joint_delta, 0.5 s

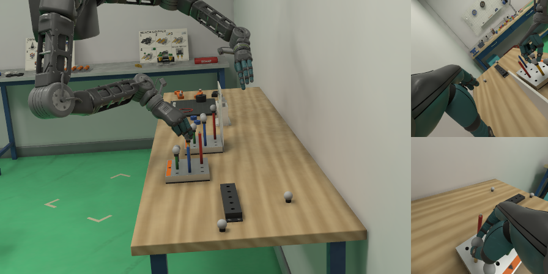R joints -12 26 -46 118 -35 -80 121, 367 -129 117, 39 27 -88, 56 -83 0, 8, tips 16 31 124, 15 64 124, 7 45 62, -10 44 55. L joints 86 30 -120 69 -7 43 71, 583 61 243, 7 -35 -93, 7 94 -34, 96, tips 15 12 123, 21 -106 124, 4 -106 125, -13 -107 122. Torso joints 552. Camera 398 -1871 585, 2 96 -27, 100 -3 -6

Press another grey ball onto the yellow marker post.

R494500497486494511510492t502532486i506468485m500500500r500499501 L501501500502500499500500
